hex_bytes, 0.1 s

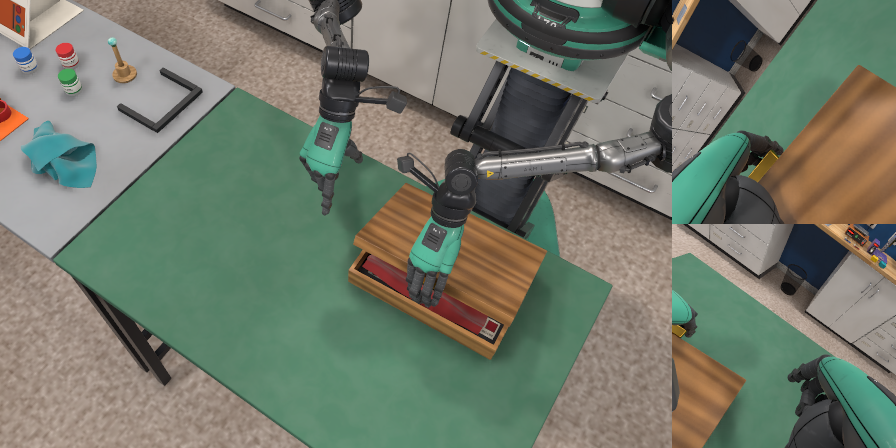R 11 898 665, 19 98 8, -50 17 -85, 72, tips 15 -12 123, 15 106 124, 6 44 75, -10 40 66, -22 39 59. L 177 991 544, 29 95 8, 60 -25 76, 96, tips 15 12 123, 21 -107 124, 4 -107 125, -13 -107 121, -28 -103 103. Base. Camera 1122, 0 84 54, 100 0 0

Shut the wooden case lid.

80080080080080080041680080080080080080080080080080080080080080080080C7BB85977280C81C000800800800800800800800800800800800800800800800800800800
